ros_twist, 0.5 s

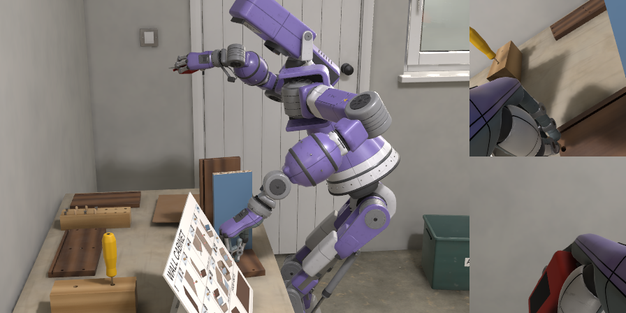R 539 -319 392, 66 -67 -34, 74 65 16, 33, tips 1 21 122, 24 66 125, 7 74 126, -14 66 121. L 207 569 58, 2 0 -100, -91 -42 -2, 0, tips 15 -40 125, 24 -52 125, 6 -54 125, -10 -41 61. Base. Camera -44 2050 791, 16 -94 -29, -99 -16 -1

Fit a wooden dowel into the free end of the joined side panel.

right_twist: {linear: {x: 0.000, y: 0.000, z: 0.000}, angular: {x: 0.00, y: 0.00, z: 0.00}}
right_gripper: {position: 0.018}
right_thumb: {thumb_x: 0.000, thumb_y: 0.000, thumb_z: 0.000}
right_index: {index_x: 0.000, index_y: 0.000, index_z: 0.000}
right_middle: {middle_x: 0.000, middle_y: 0.000, middle_z: 0.000}
right_ring: {ring_x: 0.000, ring_y: 0.000, ring_z: 0.000}
left_twist: {linear: {x: 0.001, y: 0.002, z: -0.025}, angular: {x: -0.10, y: 0.06, z: 0.00}}
left_gripper: {position: 0.000}
left_thumb: {thumb_x: 0.000, thumb_y: 0.000, thumb_z: 0.000}
left_index: {index_x: 0.000, index_y: 0.000, index_z: 0.000}
left_middle: {middle_x: 0.000, middle_y: 0.000, middle_z: 0.000}
left_ring: {ring_x: 0.000, ring_y: 0.000, ring_z: 0.000}
cmd_vel: {linear: {x: 0.000, y: 0.000}, angular: {z: 0.000}}
